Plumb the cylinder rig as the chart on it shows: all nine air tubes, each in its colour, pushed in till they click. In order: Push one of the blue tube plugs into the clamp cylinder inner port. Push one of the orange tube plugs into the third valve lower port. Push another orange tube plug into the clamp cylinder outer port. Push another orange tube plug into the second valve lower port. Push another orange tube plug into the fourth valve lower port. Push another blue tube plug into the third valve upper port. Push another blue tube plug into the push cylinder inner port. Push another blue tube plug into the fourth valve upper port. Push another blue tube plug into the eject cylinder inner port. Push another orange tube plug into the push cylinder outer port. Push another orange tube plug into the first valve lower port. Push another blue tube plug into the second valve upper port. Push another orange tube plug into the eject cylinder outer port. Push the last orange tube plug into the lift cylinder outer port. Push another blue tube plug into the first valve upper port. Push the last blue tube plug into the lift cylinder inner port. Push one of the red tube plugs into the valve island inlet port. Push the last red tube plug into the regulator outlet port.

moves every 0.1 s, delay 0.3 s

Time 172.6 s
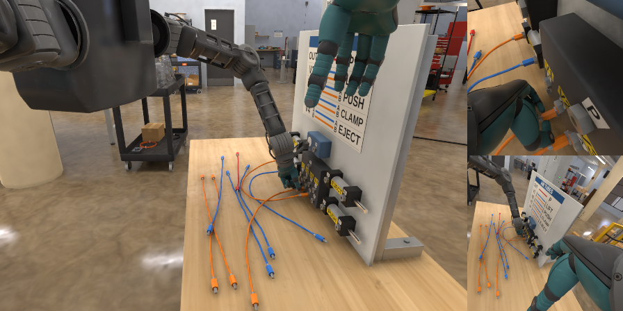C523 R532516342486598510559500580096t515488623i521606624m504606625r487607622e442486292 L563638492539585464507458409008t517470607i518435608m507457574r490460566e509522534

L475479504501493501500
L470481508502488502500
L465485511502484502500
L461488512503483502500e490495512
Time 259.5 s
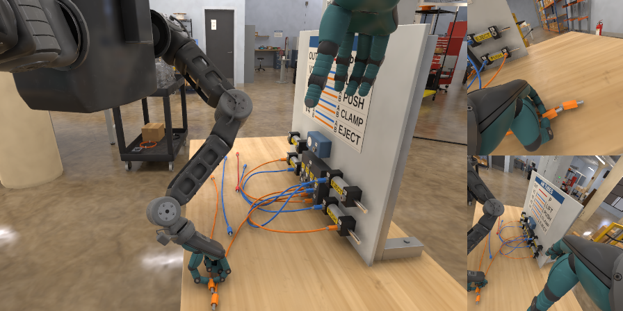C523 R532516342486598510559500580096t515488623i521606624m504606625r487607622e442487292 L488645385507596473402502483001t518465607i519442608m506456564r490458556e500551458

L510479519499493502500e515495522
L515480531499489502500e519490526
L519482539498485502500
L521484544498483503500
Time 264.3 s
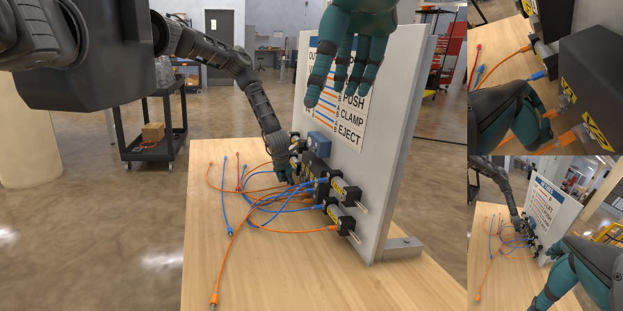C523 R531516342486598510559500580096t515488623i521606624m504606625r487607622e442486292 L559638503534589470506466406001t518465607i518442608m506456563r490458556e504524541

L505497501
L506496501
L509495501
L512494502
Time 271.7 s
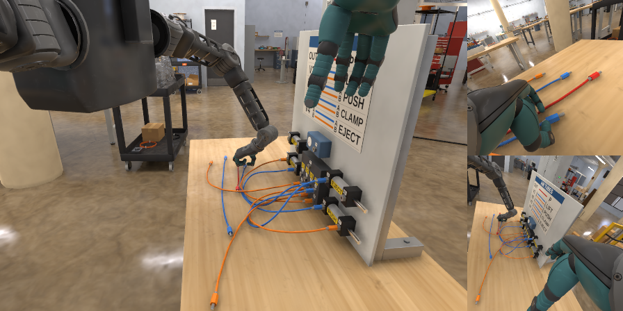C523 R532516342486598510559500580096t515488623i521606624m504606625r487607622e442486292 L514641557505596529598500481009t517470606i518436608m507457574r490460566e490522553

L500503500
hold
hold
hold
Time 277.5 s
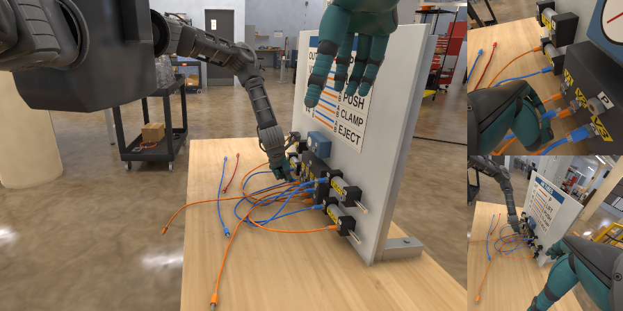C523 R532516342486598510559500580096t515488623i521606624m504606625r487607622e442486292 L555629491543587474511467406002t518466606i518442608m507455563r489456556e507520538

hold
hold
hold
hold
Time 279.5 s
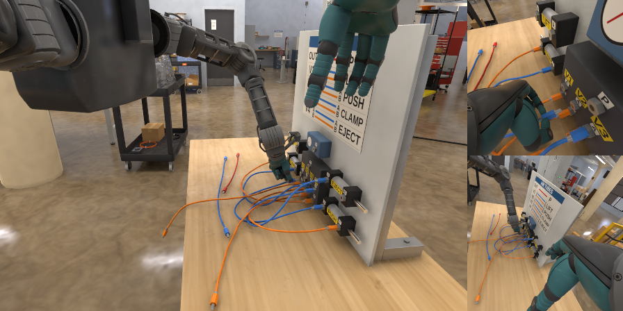C523 R532516342486598510559500580096t515488623i521606624m504606625r487607622e442486292 L555629491543587474511467406002t517466607i518442608m507455563r489456556e507520538

hold
hold
hold
hold
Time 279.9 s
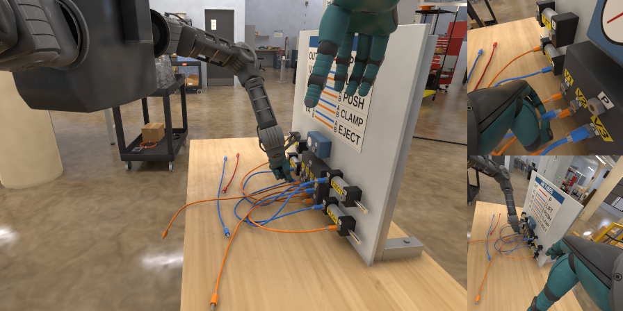C523 R532516342486598510559500580096t515488623i521606624m504606625r487607622e442486292 L555629491543587474511467406002t517466607i518442608m507455563r489456556e507520538

hold
hold
L505499501500501501500i502511493
L509499501499502502500
L511499501499502503500
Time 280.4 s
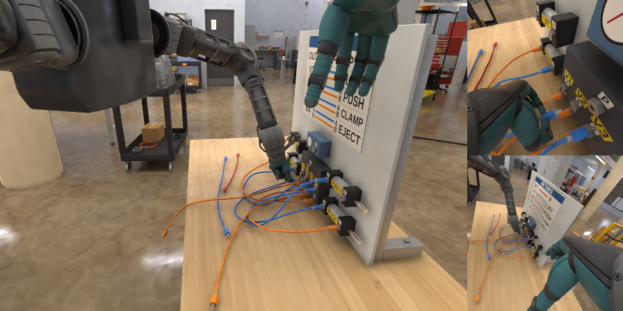C523 R532516342486598510559500580096t515488623i521606624m504606625r487607622e442486292 L555629491543587474511467406002t517466607i518442608m507455563r489456556e507520538

L510499502
L509499501500501501500
L507500501
L506499501
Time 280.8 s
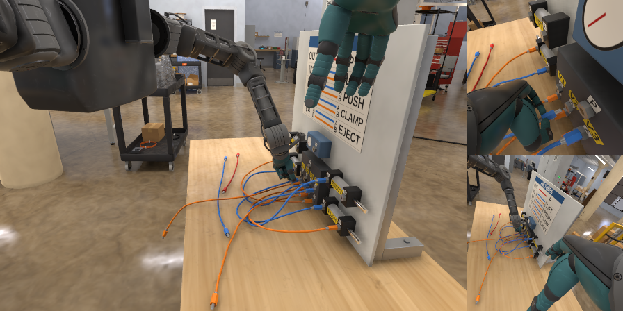C523 R532516342486598510559500580096t515488623i521606624m504606625r487607622e442486292 L558628492539588473510466406002t517466607i518442608m507455563r489456556e507520538

L505498501
L504497501
L504497501t502487493i503513491
L504497501t502485492i503515490
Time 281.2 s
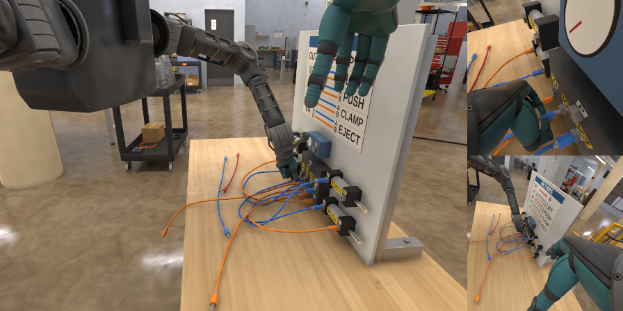C523 R531516342486598510559500580096t515488623i521606624m504606625r487607622e442486292 L561628492538588472510466406002t517466607i518442608m507455563r489456556e508520537

Lt503483490i504517488
L503498501t503481488i504519486
Lt503479486i504521484
Lt504478486
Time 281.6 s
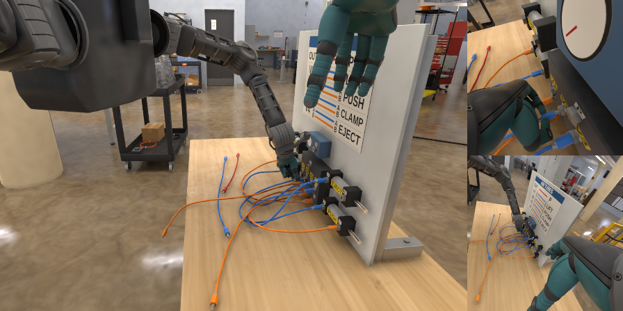C523 R531516342486598510559500580096t515488623i521606624m504606625r487607622e442486292 L561628492538588473510466406002t517466607i519442608m507455563r489456556e508519537

L503498501
L505497501
L507496502
L509495502500499498500
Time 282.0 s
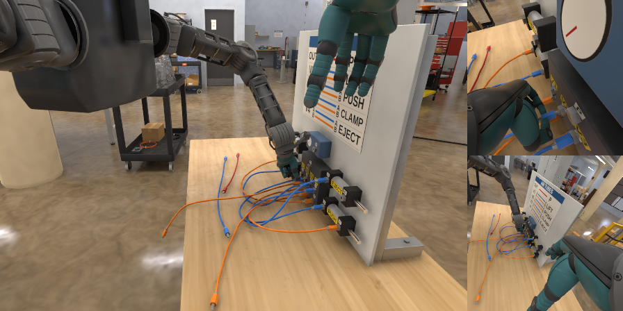C523 R531516342486598510559500580096t515488623i521606624m504606625r487607622e442486292 L561628492538588472510466406002t517466607i519442608m507455563r489456556e508519537

L511494502
L512494502
L515493501500500498500
L516493501
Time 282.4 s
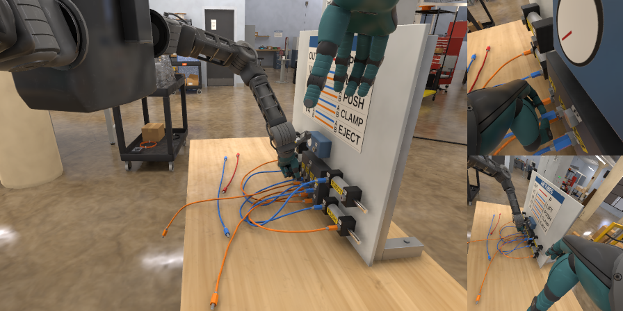C523 R531516342486598510559500580096t515488623i521606624m504606625r487607622e442486292 L562627493539588473510466406002t516466607i519442609m507455563r489456556e508519537

L517494501500499497500
L518494502
L515493502500500498500t506478485
L516493503
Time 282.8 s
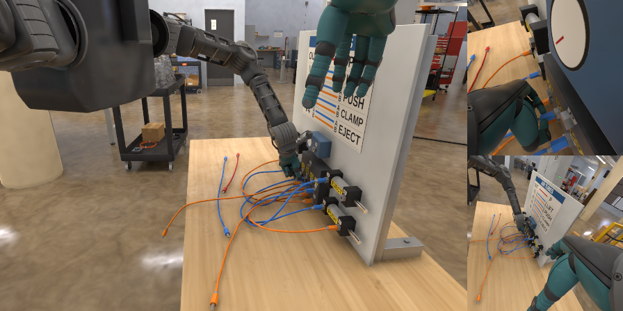C523 R531516342486598510559500580096t515488623i521606624m504606625r487607622e442486292 L564627493539588473510466406002t514465607i518442609m507455563r489456556e508519537

L515494502
L510496502500500499500
L504499501500501500500
L499501500500501501500
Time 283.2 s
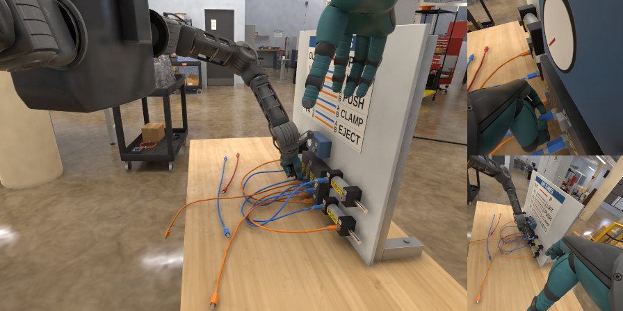C523 R531516342486598510559500580096t515488623i521606624m504606625r487607622e442486292 L565627493539588473510466406001t513465606i518442609m507455563r489456556e508519537

L496502500
L496502500500500501500
Lt506482489i504518488m500499499
Li503518488
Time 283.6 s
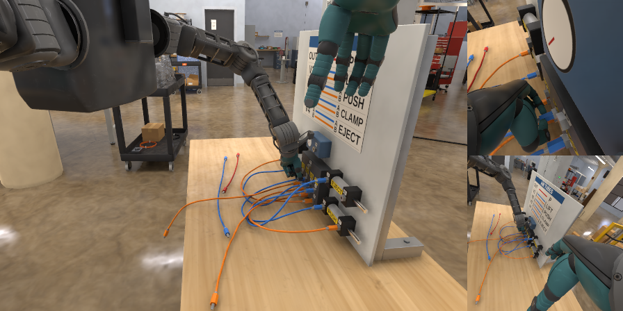C523 R532516342486598510559500580096t515488623i521606624m504606625r487607622e442486292 L565627493538588472510466406001t513465606i519442609m507455563r489456556e508519537

Lt506480487i504519486
Lt506478485i505521484m500500501
hold
hold
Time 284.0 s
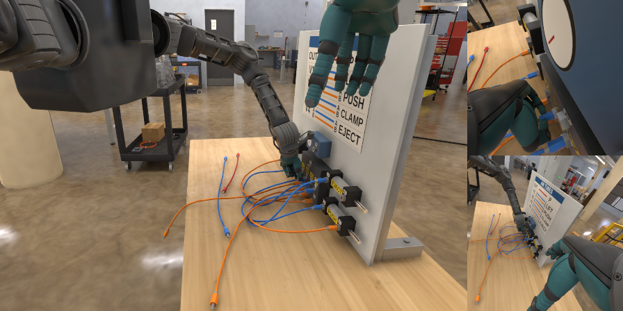C523 R532516342486598510559500580096t515488623i521606624m504606625r487607622e442486292 L565627493538588472510466406002t514466607i519442609m507454562r489456556e508520537

hold
hold
hold
hold
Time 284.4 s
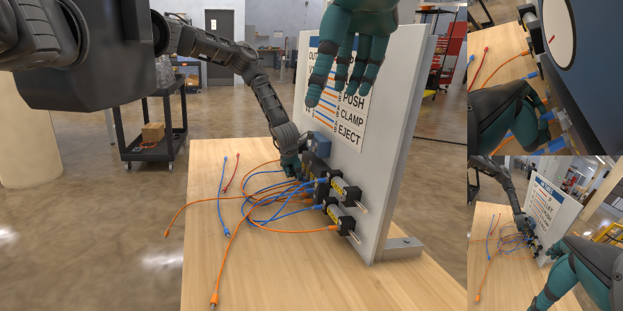C523 R532516342486599510559500580096t515488623i521606624m504606625r487607622e442486292 L565627493538588472510466406002t514466607i519442609m507454563r489456556e508520537

hold
Lt504485491i503515491
Lt501496498i501504498
Lt500502500i500499500
Lt500504501i500496500
L498502500t500506502i499493500m500500501r500501501
Lt501505501i499494499m500501505r500502505
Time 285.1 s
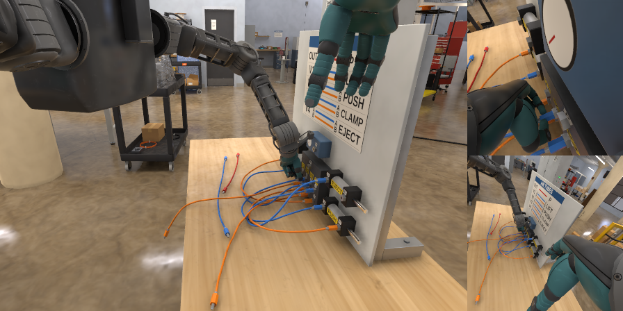C523 R532516342486599510559500580096t515488623i521606624m504606625r487607622e442486292 L564627493538588472510466406002t514466607i519442609m507454563r489456556e508520537

Lt502504499i499497499m500502507
Lt503499498m500502508r501501505
Lm500500505r501501505
Lt501497500i500501500m500500504r501501505
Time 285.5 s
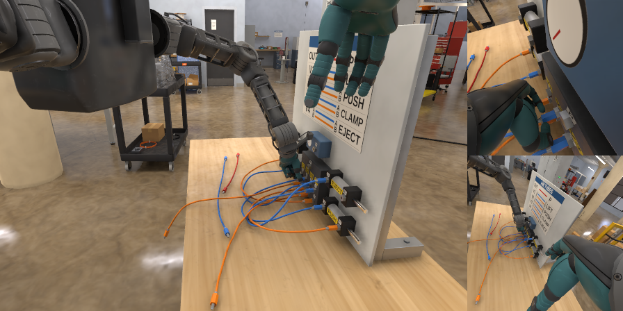C523 R532516342486598510559500580096t515488623i521606624m504606625r487607622e442486292 L564628493538588472510466406012t515472608i518436608m507455566r489458559e508520537

Lr500501503
L499500500t500499500
L498500500
L496499500
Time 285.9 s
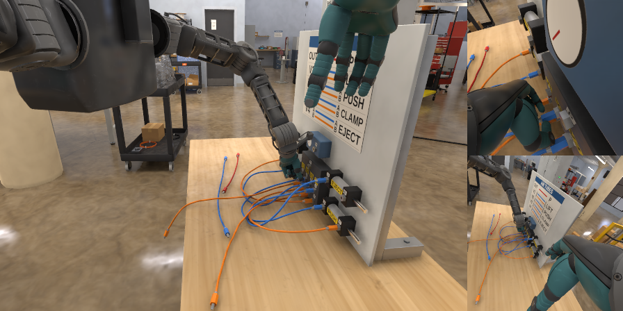C523 R532516342486598510559500580096t515488623i521606624m504606625r487607622e442486292 L564628493538588472510466406009t518471606i518436608m507456573r490459565e508520537

L493495500
L489489499
L486485496500502501500e497490508
L484482491501504501500e498488507
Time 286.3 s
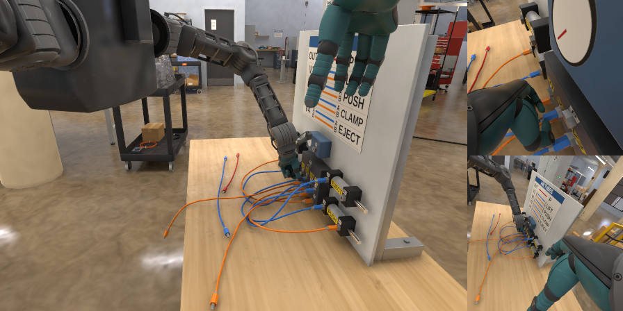C523 R532516342486598510559500580096t515488623i521606624m504606625r487607622e442486292 L562628493538588472510466406008t517470606i518436608m507457574r490460566e508520537

L483483483502508500500
L480487475502512500500
L479491468503515501500
L479493464503517501500
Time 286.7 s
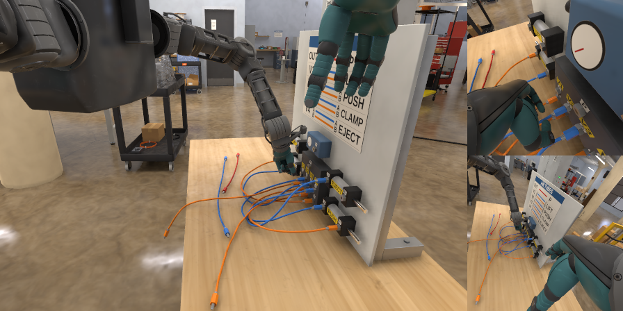C523 R532516342486598510559500580096t515488623i521606624m504606625r487607622e442487292 L556621490536589472507467406008t517470606i518436608m507457574r490460566e506516540

L479495462503518500500
L478495463503518500500
L478495463503518500500e514501478
L479496463503518499500
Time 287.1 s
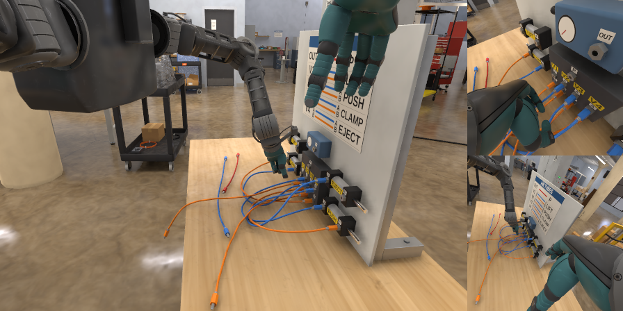C523 R532516342486598510559500580096t515488623i521606624m504606625r487607622e442486292 L547617476528590468485471405008t517470606i518436608m507457574r490460566e509516538

L479498462503518499500
L478500462503517499500
L478501463503517499500
L478503463503518499500
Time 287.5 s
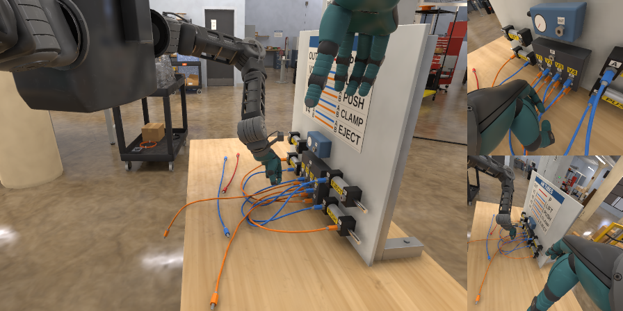C523 R532516342486598510559500580096t515488623i521606624m504606625r487607622e442486292 L537615459520592466459476412008t517470606i518436608m507457574r490460566e514517529

L479503463503518498500
L479503462503518498500
L479503462503518498500
L479503462502518498500
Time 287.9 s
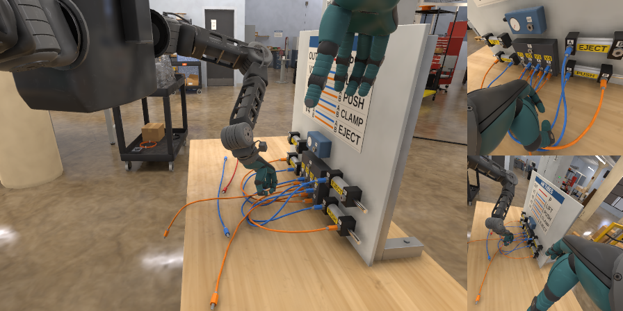C523 R532516342486598510559500580096t515488623i521606624m504606625r487607622e442486292 L528616443513593466437481425008t517470606i518436608m507457574r490460566e519520516

L478503463502518498500
L478504463502517497500e502505462
L478505462502517497500
L479507461501518497500
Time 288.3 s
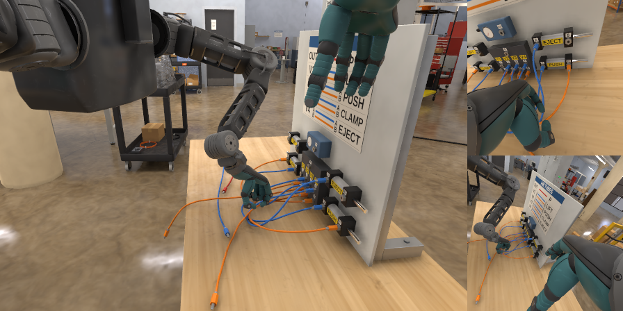C523 R532516342486598510559500580096t515488623i521606624m504606625r487607622e442486292 L518617426507594468418487444008t517470606i518436608m507457574r490460566e522524501

L479509462501518497500
L478510462501518497500
L478510462501518497500
L478511462501517497500
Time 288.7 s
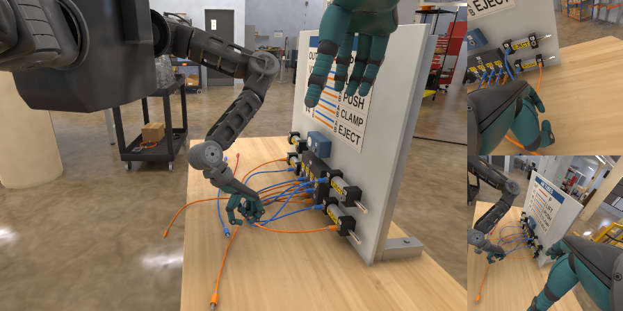C523 R532516342486598510559500580096t515488623i521606624m504606625r487607622e442486292 L509620410503595469406492467008t517470606i518436608m507457574r490460566e522527485

L479511463501517497500
L480512464500517497500e486517480
L482514468500515497500e484525490
L486518477500511498500e485520490
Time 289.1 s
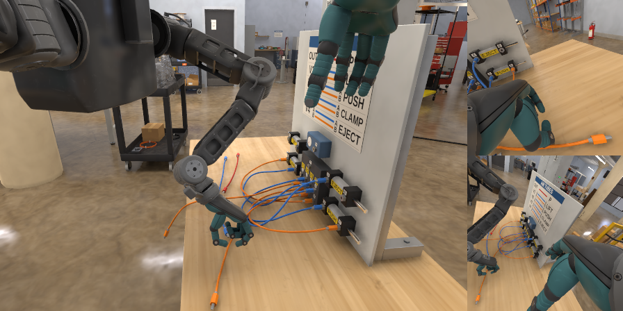C523 R532516342486598510559500580096t515488623i521606624m504606625r487607622e442486292 L500625393500596471400497493008t517470606i518436608m507457574r490460566e518530469

L492519486499506499500e489509487
L497517494499503499500e493503489
L500512499e496502494
Le499501498
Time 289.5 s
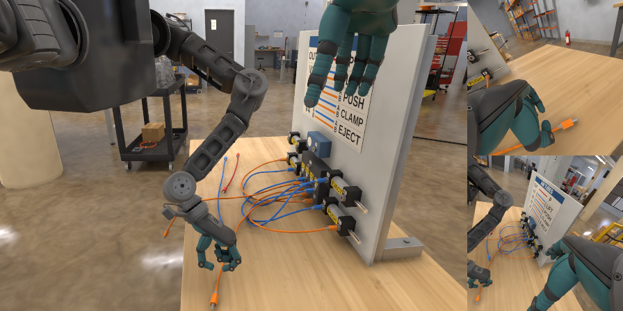C523 R531516342486598510559500580096t515488623i521606624m504606625r487607622e442486292 L492632381497596473401501513008t517470606i518436608m507457574r490460566e512538461

hold
L500500501
hold
hold
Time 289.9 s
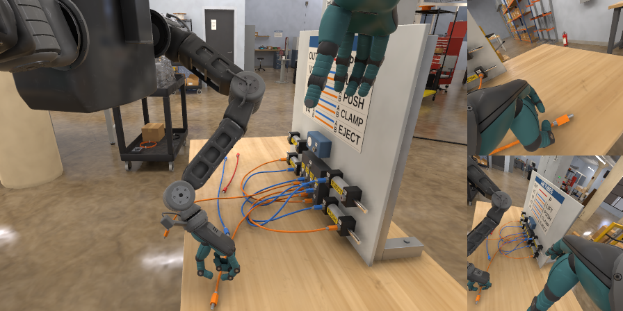C523 R532516342486598510559500580096t515488623i521606624m504606625r487607622e442487292 L492636380498596472401502514008t517470606i518436608m507457574r490460566e510539458

L499504496
L498508491501499500500
L497512487
L497514487
L498514491
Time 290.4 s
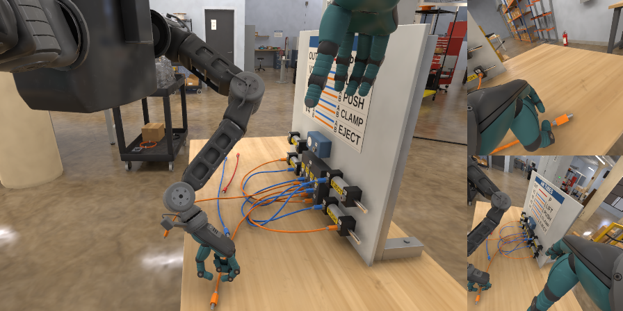C523 R532516342486598510559500580096t515488623i521606624m504606625r487607622e442487292 L492637379498596472401502514008t517470606i518436608m507457574r490460566e509539458

L499513496
L500510499
L500506500
L500503500
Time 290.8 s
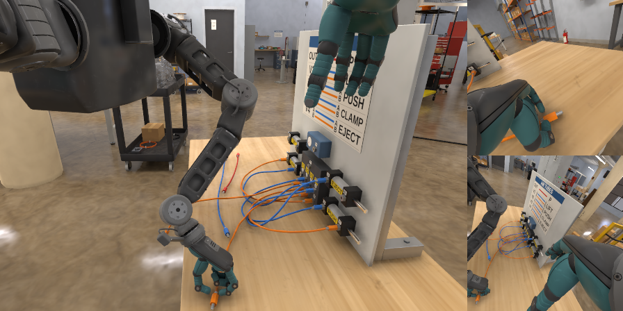C523 R532516342486598510559500580096t515488623i521606624m504606625r487607622e442487292 L491643374498596473401502513008t517470606i518436608m507457574r490460566e504543454

hold
hold
hold
Lt500496500i501505500
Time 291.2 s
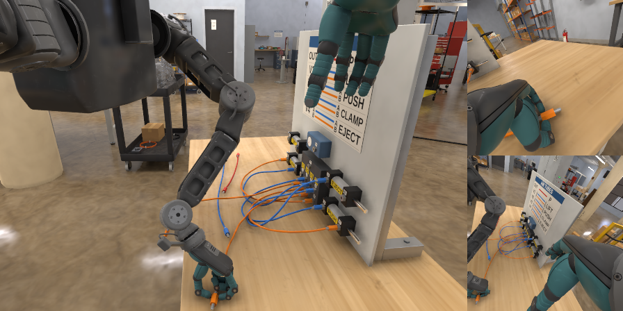C523 R532516342486598510559500580096t515488623i521606624m504606625r487607622e442487292 L491645374498596473401502513008t517470606i518436608m507457574r490460566e502545453

hold
Li501505500
Lt500499498i500503498
Lt501490494i502511493m500500498r500500498
Lt502482489i503517488m500500497r500500497
Lt503480489i504518489m500500497r500500497
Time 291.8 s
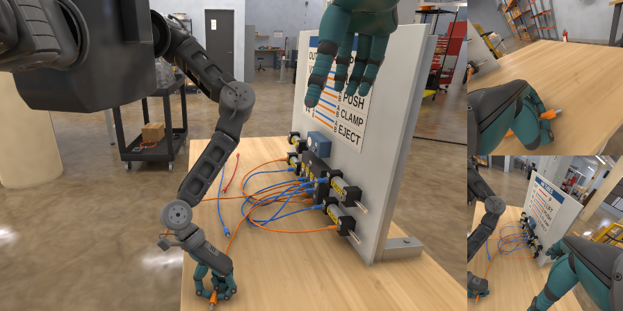C523 R532516342486598510559500580096t515488623i521606624m504606625r487607622e442487292 L491645374498596473401502513004t517467607i518440608m507457574r490460566e502545453

Lt503479488i504519488m500500497r500500497
Li503520488m500500497r500500497
Lm500500497r500500497
Lm500500497r500499497
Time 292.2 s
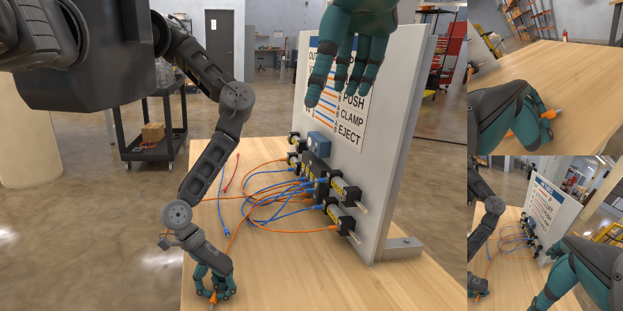C523 R532516342486598510559500580096t515488623i521606624m504606625r487607622e442487292 L491645374498596473401502513001t518466605i519441607m507457571r490460563e503545453

L500499500
L500494500i504520486m500500497r500499498
L502485501500498500500e506496506
L505475503500496501500e510497514
